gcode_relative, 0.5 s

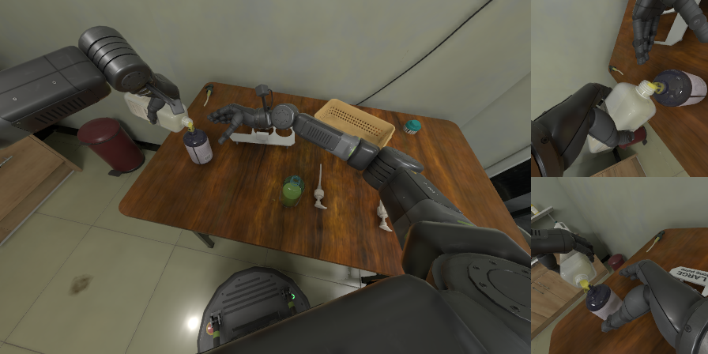R 606 -22 109, -12 90 -43, 99 13 0, 96, tips 15 -13 123, 21 101 126, 4 106 126, -13 107 122, -28 104 102. L 648 115 161, 25 42 -88, -78 62 8, 59, tips 18 -8 124, 20 -82 125, 4 -82 125, -13 -81 122, -28 -79 109. Base. Head -17 48. Camera 148 -24 502, 51 -20 -84, -30 -95 5

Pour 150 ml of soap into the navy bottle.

T2 G91 G1 X0.1 Y1.4 Z-5.0 A-6.3 B5.0 C-0.8 S44.6
